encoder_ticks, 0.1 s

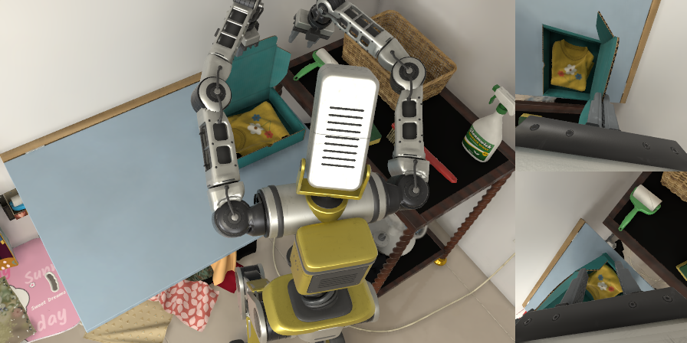R joints 119 15 -109 52 -64 76 50, 621 -98 288, 33 19 -92, -21 -94 -27, 50. L joints 117 5 -102 38 -73 100 -40, 588 103 305, 15 5 -99, 93 32 16, 2. Torso joints 319. Base. Camera -592 379 1460, 54 -17 -82, -21 -98 7
3401,2223,807,2645,1325,2918,2613,50,3383,2104,882,2476,1223,3185,1598,2,319,0,0,2048

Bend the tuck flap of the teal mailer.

3401,2223,807,2644,1325,2918,2613,50,3398,2139,876,2570,1203,3144,1648,0,319,0,0,2048
